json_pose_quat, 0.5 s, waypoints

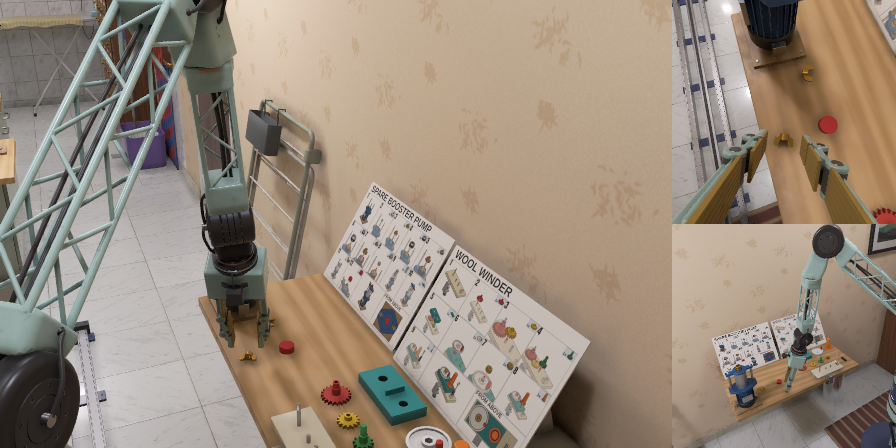R 736 49 74, 30 10 -95, 31 -95 0, 55. Base. Camera -425 -557 913, 87 29 -40, 32 -95 0
{"arm": {"position": [0.736, 0.049, 0.074], "rotation": [0.026, -0.975, -0.156, -0.156], "gripper": 0.055}, "base": [0.000, 0.000, 0.000]}

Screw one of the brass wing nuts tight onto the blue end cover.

{"arm": {"position": [0.737, 0.048, 0.029], "rotation": [0.025, -0.974, -0.163, -0.154]}}
